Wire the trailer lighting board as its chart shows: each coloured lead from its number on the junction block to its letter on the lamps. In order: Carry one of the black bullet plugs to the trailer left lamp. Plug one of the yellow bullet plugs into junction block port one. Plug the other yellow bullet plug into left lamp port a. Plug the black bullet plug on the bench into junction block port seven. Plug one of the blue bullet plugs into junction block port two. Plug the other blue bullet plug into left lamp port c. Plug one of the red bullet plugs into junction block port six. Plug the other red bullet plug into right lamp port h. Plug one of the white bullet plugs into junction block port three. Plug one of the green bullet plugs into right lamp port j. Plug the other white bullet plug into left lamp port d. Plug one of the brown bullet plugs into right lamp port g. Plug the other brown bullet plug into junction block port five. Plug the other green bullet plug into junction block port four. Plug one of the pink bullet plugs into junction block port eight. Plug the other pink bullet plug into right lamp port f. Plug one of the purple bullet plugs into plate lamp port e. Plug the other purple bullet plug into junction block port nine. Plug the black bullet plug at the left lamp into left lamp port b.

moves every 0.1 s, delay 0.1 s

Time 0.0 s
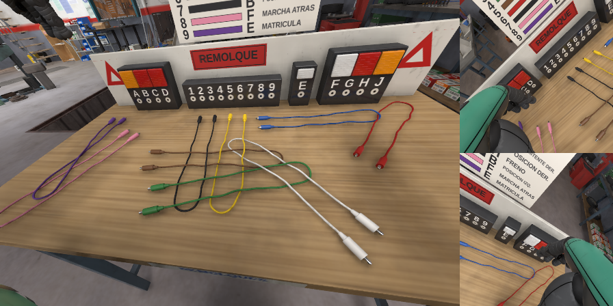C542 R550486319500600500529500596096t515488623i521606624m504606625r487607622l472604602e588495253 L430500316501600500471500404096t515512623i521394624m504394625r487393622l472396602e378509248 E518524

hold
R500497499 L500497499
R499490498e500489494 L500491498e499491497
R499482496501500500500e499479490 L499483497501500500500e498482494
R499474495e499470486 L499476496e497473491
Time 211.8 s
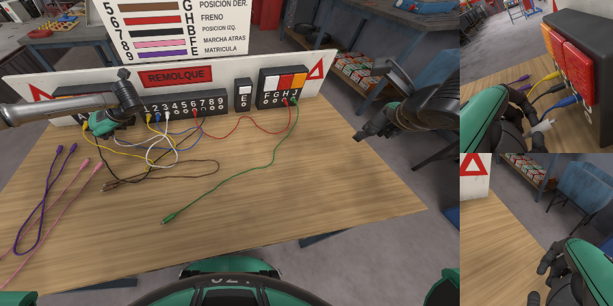C552 R587579328483597520577500564013t517527606i518567608m506543574r490540566l478539560e630533235 L403599353481593531596512524001t519465606i520444608m507454562r490457555l478458551e390536277 E500546

L500502502497501499500
L498504506493503499500
L497507508491504498500
L497508509489504498500
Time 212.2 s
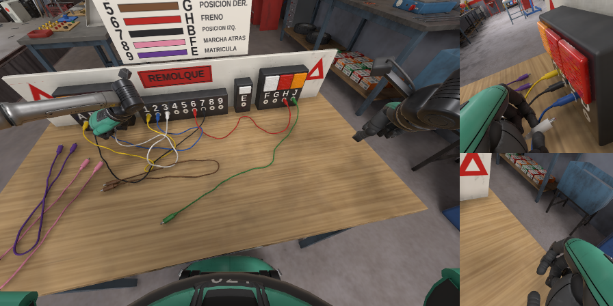C552 R587579328483597520577500564013t517527606i518567608m506543574r490540566l478539560e630533235 L402601354482595526597512521001t519465606i519444608m507454563r490457555l478458550e392536279 E500546

L497507509491504498500
L498505507493503499500
L499502504
L499501502
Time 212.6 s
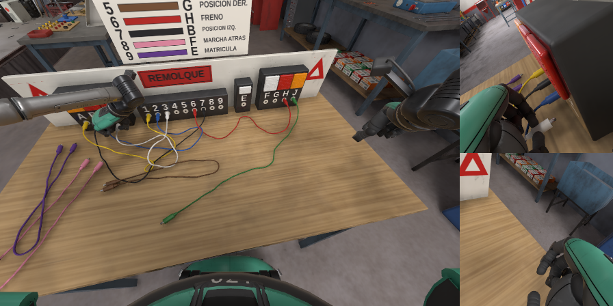C552 R587579328483597520577500564013t517527606i518567608m506543574r490540566l478539560e630533235 L402603357486598516598512516001t519465606i519444608m507454563r490457555l478458550e394536281 E500546

L499500501500500500500
hold
hold
L499499505500502500500
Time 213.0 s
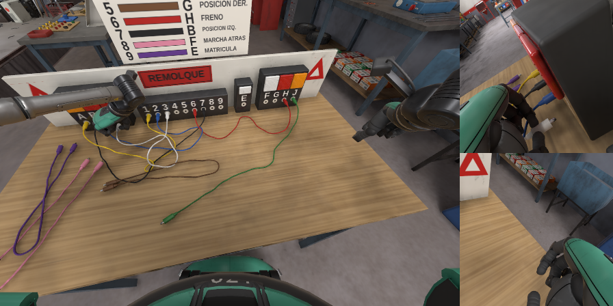C552 R587579328483597520577500564013t517527606i518567608m506543574r490540566l478539560e630533235 L401604357486598515598512515001t519465606i519444608m507454563r490457555l478458550e395536282 E500546

L499498510501503501500
L499498511501503501500e504496503
L499500508
L498501506
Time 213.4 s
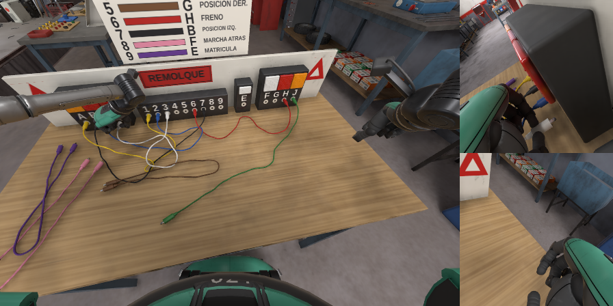C552 R587579328483597520577500564013t517527606i518567608m506543574r490540566l478539560e630532235 L401603361485598517598513512001t519465606i519444608m507454563r490457555l478458550e397536283 E500546

L499502505
L499501505
L500500504
L499499502
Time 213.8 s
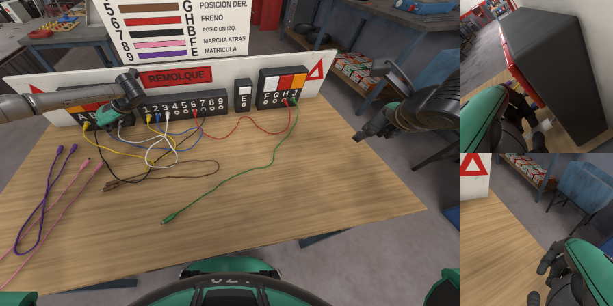C552 R587579328483597520577500564013t517527606i518567608m506543574r490540566l478539560e630533235 L401604363485598516598513512001t519465606i519444608m507454563r490457555l478458550e398536284 E500546

L500497501
L500496500
L500497500
L499499501t500490495i502511493
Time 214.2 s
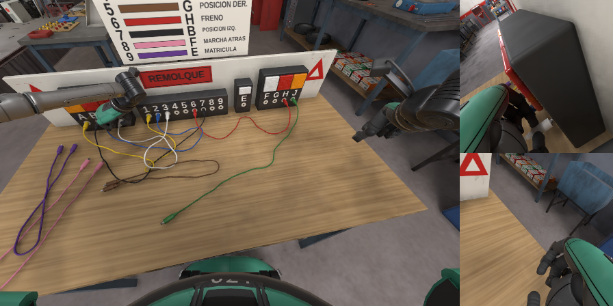C552 R587579328483597520577500564013t517527606i518567608m506543574r490540566l478539560e630533235 L400603364485598517598513512001t519465606i519444608m507454563r490457555l478458550e398536284 E500546

L499501502
L499501504
L499501505
L500500505t501489495i502512492
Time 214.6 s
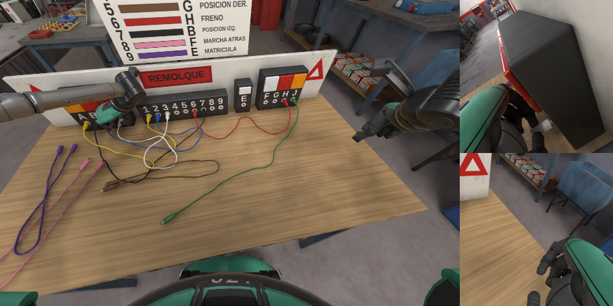C552 R587579328483597520577500564013t517527606i518567608m506543574r490540566l478539560e629533235 L400603365485598517598513512001t518465606i518444608m507454563r490457555l478458550e399536285 E500546

Lt502486494i503514491
Lt502484492i502516489
L502500503t503483491i501519486
Lt504481489i503520485
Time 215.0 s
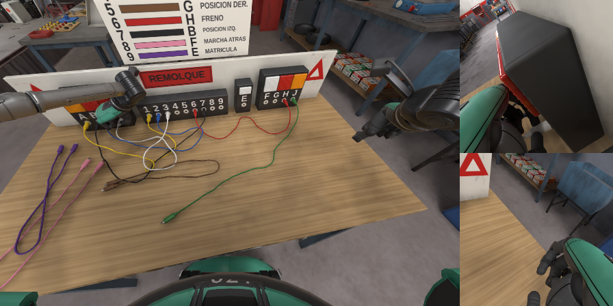C552 R587579328483597520577500564013t517527606i518567608m506543574r490540566l478539560e630533235 L400604365485598517598513512001t517464606i520443609m507454563r490457555l478458550e399536285 E500546

Lt505479487i505522483
L501500501i505521483
L501500499
L502500496
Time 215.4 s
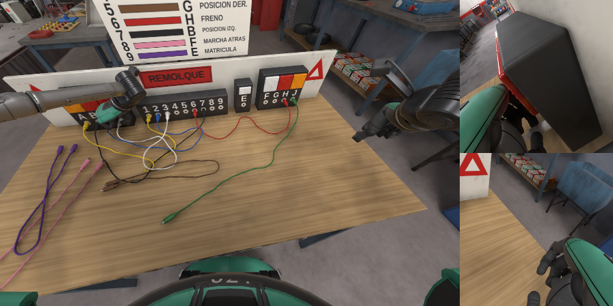C552 R587579328483597520577500564013t517527606i518567608m506543574r490540566l478539560e630533235 L400604365485597517598513512000t517464606i518444608m507454563r490457555l478458550e399536285 E500546

L503499491500500500500
L504496481504497500500t503481489i505520485
L506492474509494501500t503479487i505521483
L506489473512493502500t502483490i504518487
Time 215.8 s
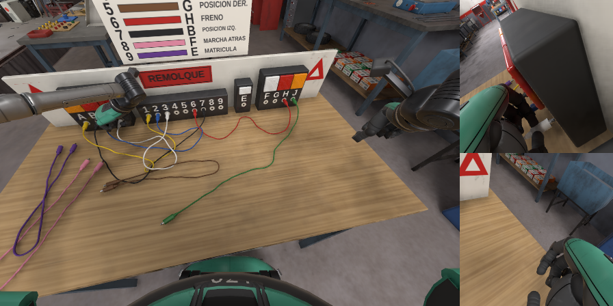C552 R587579328483597520577500564013t517527606i518567608m506543574r490540566l478539560e629533235 L401603360485597520598512515000t518464606i518444608m507454563r490457555l478458550e394536281 E500546

L506490477512493502500
L503494486508495501500t503481489i505520485
Lt503479487i505521483
L500500500t503481489i505520485
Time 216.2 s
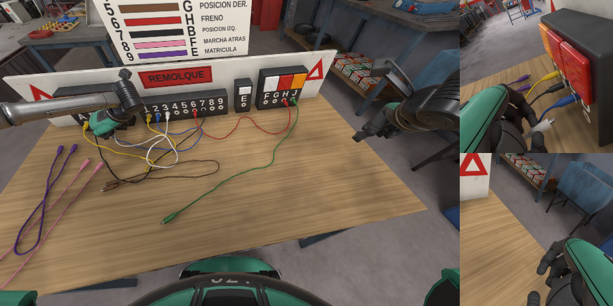C552 R587579328483597520577500564013t517527606i518567608m506543574r490540566l478539560e630533235 L403600353481593531596512524000t518464606i519444608m507454563r490457555l478458550e391535277 E500546

Lt502485492i504516489m500500499
Lt501490495i503512492l500500499
L499501502498502500500t501491496
L498505505494504499500l501500500
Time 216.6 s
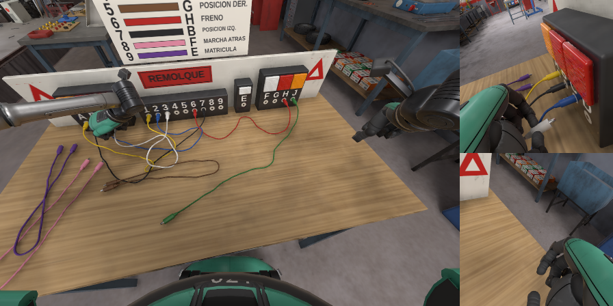C552 R587579328483597520577500564013t517527606i518567608m506543574r490540566l478539560e629533235 L403600353481593531596512524001t518465606i518444608m507454562r490457555l478458550e391535277 E500546

L497508508491506498500m500500501l500500501
L497510510490507498500
L497509509491507499500
L498506508494505500500
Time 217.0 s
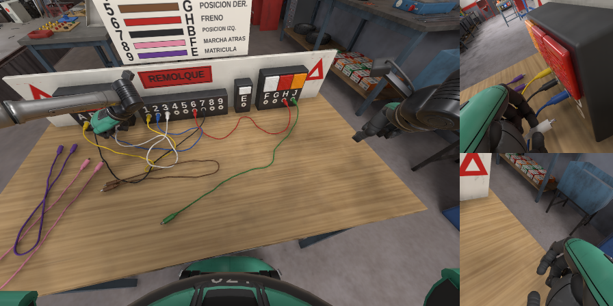C552 R587579328483597520577500564013t517527606i518567608m506543574r490540566l478539560e629533235 L402602356485596523598512516001t518465607i518444608m507454562r490457555l478458550e392536279 E500546

L499503505497503500500
hold
hold
hold
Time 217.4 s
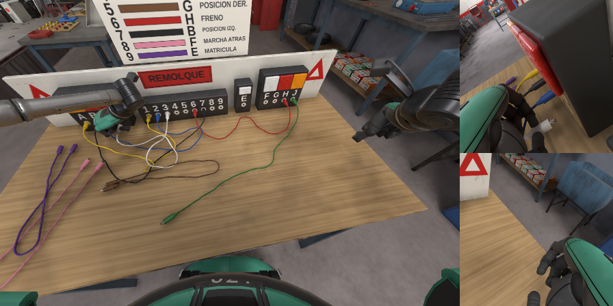C552 R587579328483597520577500564013t517527606i518567608m506543574r490540566l478539560e629533235 L402604358486597518599512510001t518465607i519444608m507454563r490457555l477458551e394536281 E500546

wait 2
L498500505
L497500509
L497500511
L498500509
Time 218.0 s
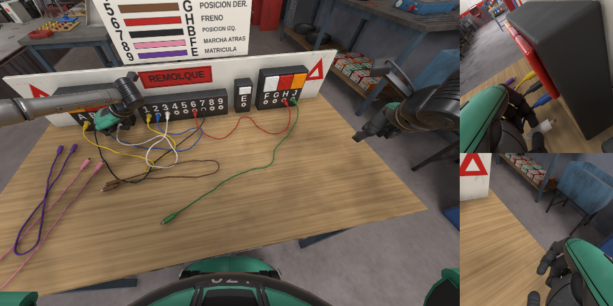C552 R587579328483597520577500564013t517527606i518567608m506543574r490540566l478539560e630533235 L401604360486597518599512510001t518465607i519444608m507454563r490457555l478458551e395536282 E500546

L499500507
L499501505
L499501504501499500500
L499500503
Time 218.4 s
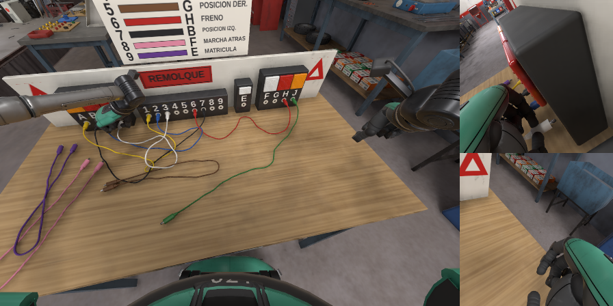C552 R587579328483597520577500564013t517527606i518567608m506543574r490540566l478539560e629533235 L400605363486597518599512510001t518465607i519444608m507454563r490457555l477458551e397537283 E500546

L500498502
L500497501
L500496501
hold
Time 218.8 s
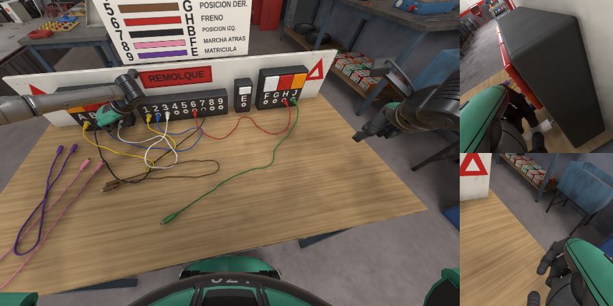C552 R587579328483597520577500564013t517527606i518567608m506543574r490540566l478539560e629533235 L400604364486597519599512511001t518465607i519444608m507454563r490457555l477458551e397537284 E500546

L499499501
L499501502
L499502504
L499501506
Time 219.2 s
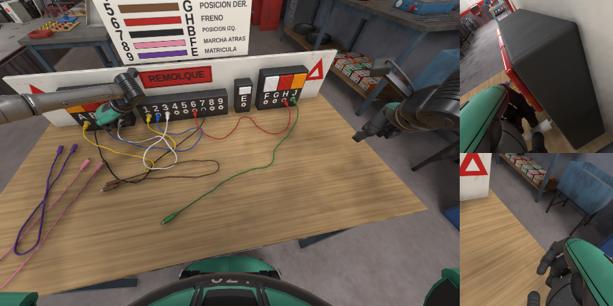C552 R587579328483597520577500564013t517527606i518567608m506543574r490540566l478539560e629533235 L400604364486597519599512511001t518465606i519444608m507454563r490457555l478458551e397537284 E500546

Lt501488494i503513491l501500500
Lt502485493i504515490
Lt503483491i504517488
Lt503481489i505519486
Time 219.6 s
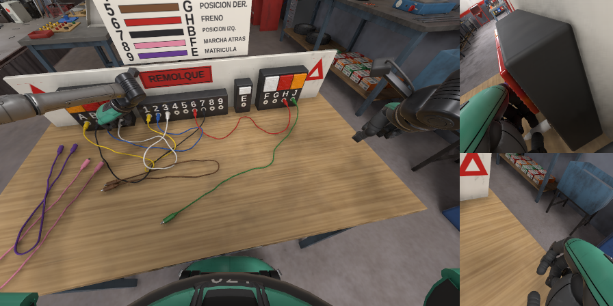C552 R587579328483597520577500564013t517527606i518567608m506543574r490540566l478539560e629533235 L400604365486597519599512512001t517465606i518444608m507454563r490457555l478458551e398537285 E500546

Lt503479488i505520485
L499500504t503478487i505521484
L499500507
L500500508t504479487i505521483
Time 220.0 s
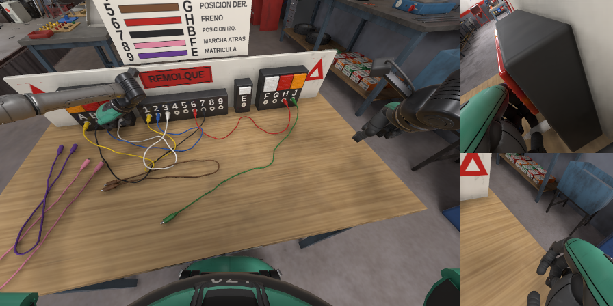C552 R587579328483597520577500564013t517527606i518567608m506543574r490540566l478539560e629533236 L399604366486597518599512512000t516464606i518444608m507454563r490457555l478458551e398537285 E500546

L501500509
L501501509
L501501509
L500501507
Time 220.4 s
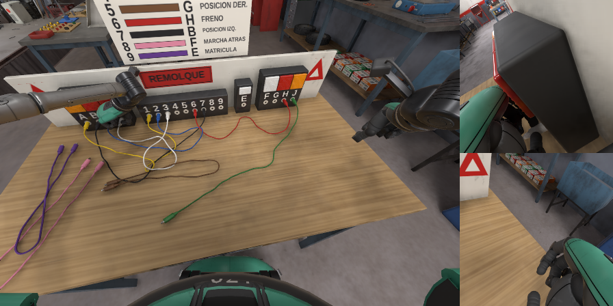C552 R587579328483596520577500564013t517527606i518567608m506543574r490540566l478539560e629533236 L399604367486597519599512512000t516464606i519444608m507454563r490457555l478458551e399537286 E500546

L498500507
L497500507
hold
L498501508t505479487i505521485
L499501508
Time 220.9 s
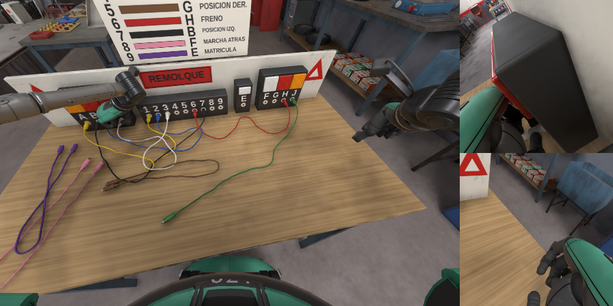C552 R587579328483596520577500564013t517527606i518567608m506543574r490540566l478539560e629533236 L399604368486597519599512512000t515464606i518444608m507454563r490457555l478458551e399537287 E500546

hold
L499501508
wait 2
L500501504
L501501500t504484490i504517489
L501501500499501500500t501494497i501506497
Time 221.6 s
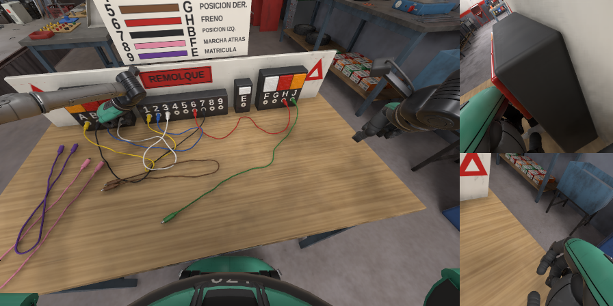C552 R587579328483596520577500564013t517527606i518567608m506543574r490540566l478539560e629533236 L399604368486597519599512512000t515464606i518444609m507454563r490457555l478458551e399537287 E500546

Lt499501500i500499500
L501501501t499501500
Lt500502501i500499500
Lt500503500i500499499
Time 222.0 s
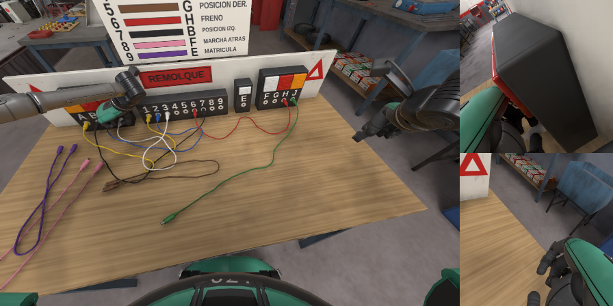C552 R587579328483597520577500564013t517527606i518567608m506543574r490540566l478539560e629533235 L399604367486597519599513511003t515466606i518441609m507454563r490457555l478458551e399537285 E500546

Lt500505500i500497500
Lt499505500i499496500
Lt500501500
Lt500498500
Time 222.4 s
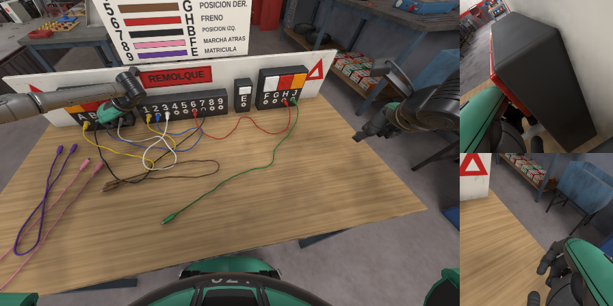C552 R587579328483597520577500564013t517527606i518567608m506543574r490540566l478539560e629533235 L400604367486597518599512511009t515471606i518439608m507454563r490457555l478458551e399537285 E500546

hold
L499498499i500498500
L500496498
L501490496
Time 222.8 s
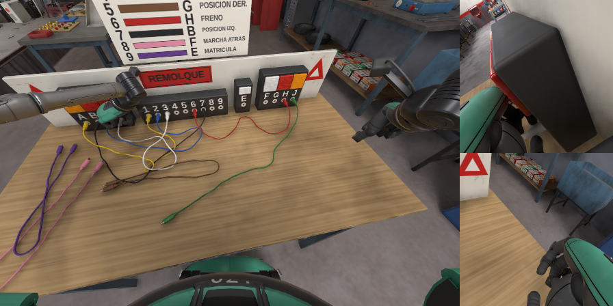C552 R587579328483597520577500564013t517527606i518567608m506543574r490540566l478539560e629533235 L400604367486597518599513511007t515468606i518438608m507454563r490457555l478458551e399537285 E500546

L503485493i500499500m500501502r500501502l500501501
L501479487501499499500t502500500m500501505r500501504l500502504
L495477480503499498500t502503500i500498499m500501506r500502507l501502506
L479476472507497495500t502505500i500497499m500500506r500501504l500500504
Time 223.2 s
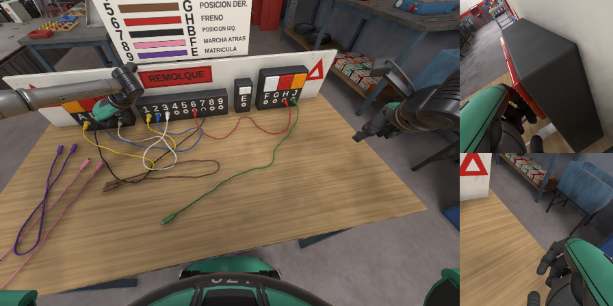C552 R587579328483597520577500564013t517527606i518567608m506543574r490540566l478539560e629533235 L400598363486597519599512512008t516468606i518436608m507455566r490458558l478460553e394534281 E500546

L463480467512496492500t501504500m500500506r500503504l500500502
L458492471512496491500m500501505r500502504l500500502
L465504480509497494500
L479512491504499497500
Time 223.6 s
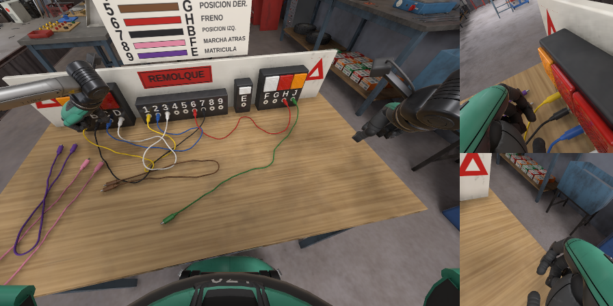C552 R587579328483597520576500564013t517527606i518567608m506543574r490540566l478539560e630533235 L387592352494594533599500517013t517473606i518433607m507456573r490461564l478460557e381533263 E500546

L490512497r500499501l501500502
L497508500r500499501
hold
Ll500501501
